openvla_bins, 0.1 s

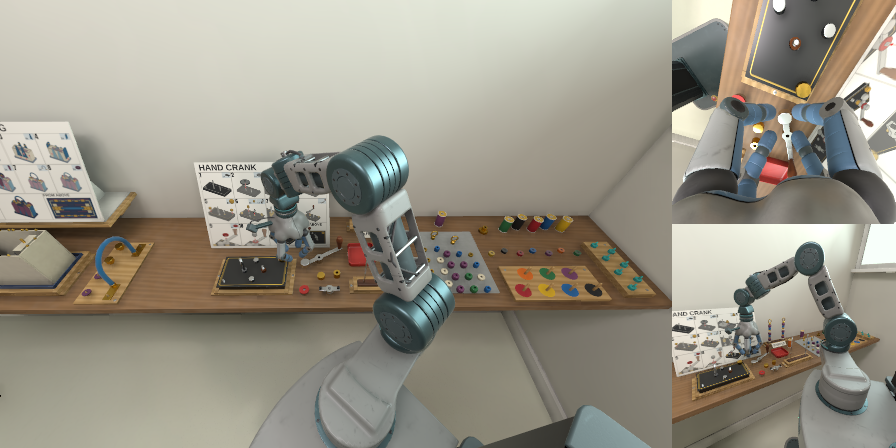R -129 79 820, 0 71 71, 37 -66 66, 36, tips 0 -28 157, 28 0 158, 0 28 157, -28 0 158. Base. Head -43 45. Camera 742, 0 -71 -71

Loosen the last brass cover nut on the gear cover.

124 126 129 128 154 156 58 128 128 128 128 128 128 128 128 128 128 128 128 128 128 128 128 128
